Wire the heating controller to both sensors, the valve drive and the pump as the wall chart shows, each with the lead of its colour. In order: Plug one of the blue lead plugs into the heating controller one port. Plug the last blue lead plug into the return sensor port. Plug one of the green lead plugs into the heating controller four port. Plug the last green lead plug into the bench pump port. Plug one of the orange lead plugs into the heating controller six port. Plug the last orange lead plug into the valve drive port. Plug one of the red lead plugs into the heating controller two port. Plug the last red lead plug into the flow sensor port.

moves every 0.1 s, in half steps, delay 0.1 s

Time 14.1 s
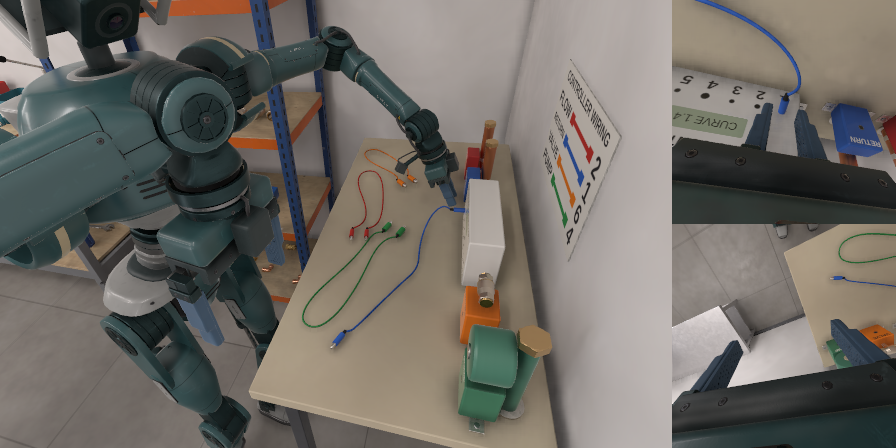C540 R464582319499600500542500591110e408537272 L559645449540591489527500596029e489563501

L444450515
L454462512
L470474508500500500500
L484488504
hold
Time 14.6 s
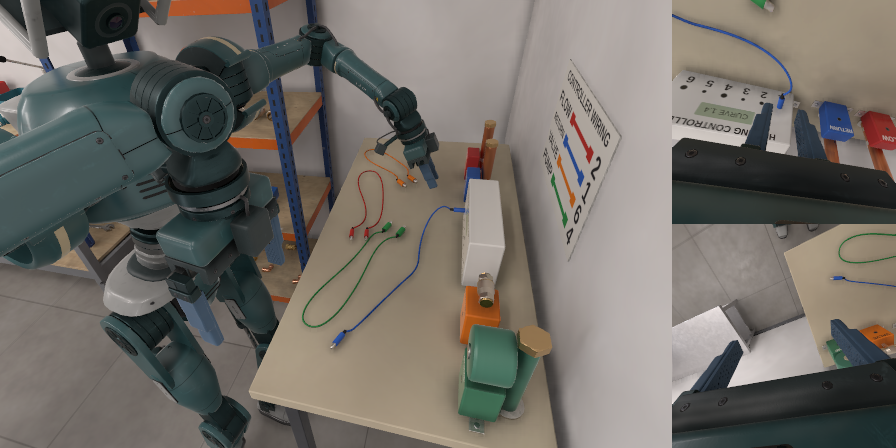C540 R464582319499600500542500591110e408538272 L547634452540591489527500596029e477562511

hold
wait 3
B501501500
hold
hold
hold
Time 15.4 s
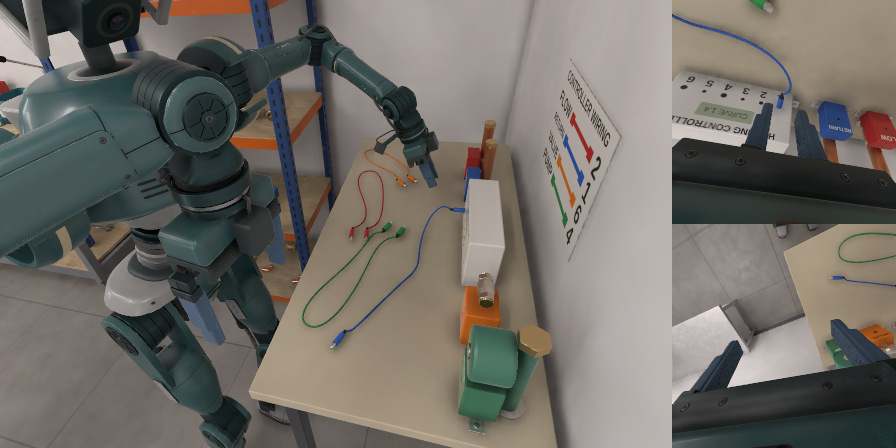C540 R465582320499600500542500591110e408537272 L547634453540591489527500596029e477562512

hold
L499500498
L499500494497500502500
L496500484492498502500
L493500472487496505500
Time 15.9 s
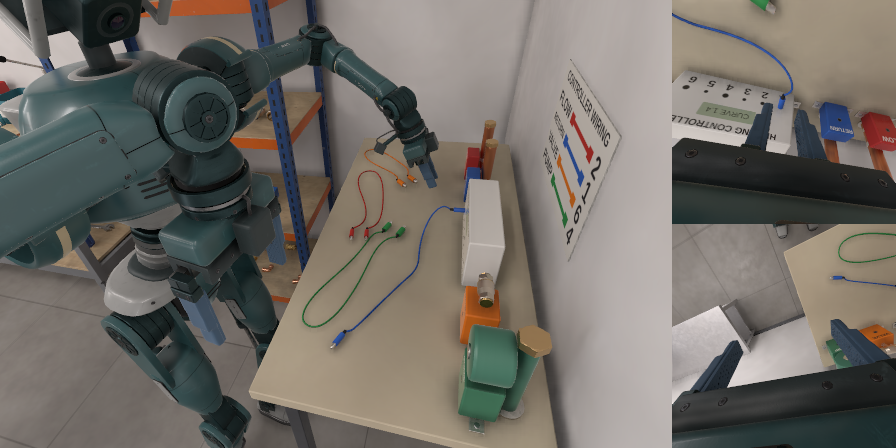C540 R465582320499600500542500591110e408537272 L547634452539591487526502596029e477562512

L491500459482494508500
L488498447476494511500
L482496436471492514500
L478492425465490515500
L477486414461486520500
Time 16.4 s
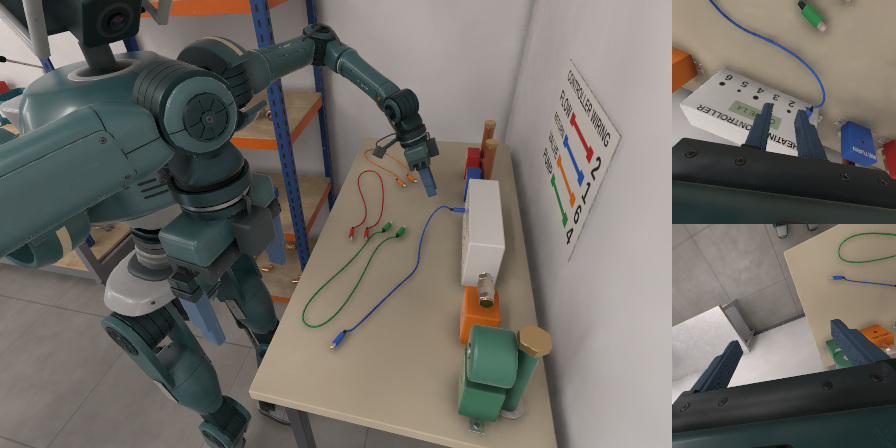C540 R465582320499600500542500591110e408537272 L544634439532590471519524595029e480562510

L474480406458484524500
L473474400453480527500
L471468397449478531500
L471460392447476537500
L473450391446472542500
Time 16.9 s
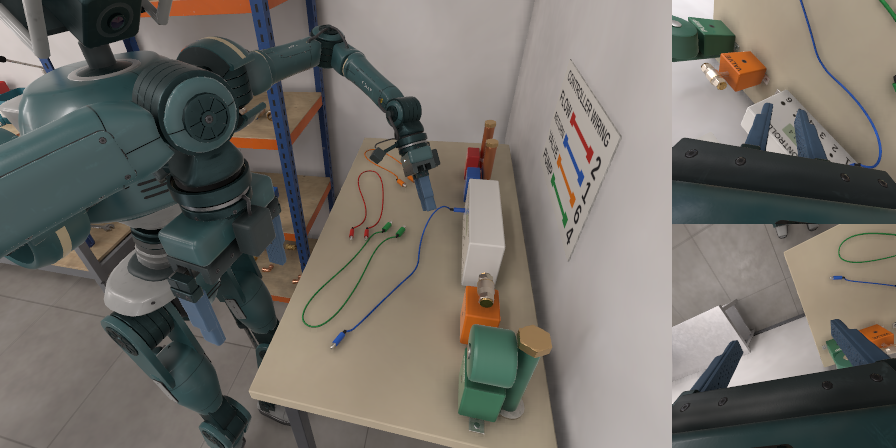C540 R465582320499600500542500591110e408537272 L537627413520578440493562578029e485562506

L476442392444470548500
L480438396446466554500
L485436400446464558500
L492434405447462565500e530508467
L500436415448460571500e529510465
